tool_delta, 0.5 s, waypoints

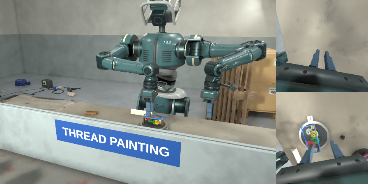R 59 400 1017, -1 100 0, -32 0 -95, 53. L 325 382 933, 1 100 0, -53 1 -85, 18. Base. Camera 492, 0 28 96, 100 0 0

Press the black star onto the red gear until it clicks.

R473590526500500485487 L500500500 B500500500
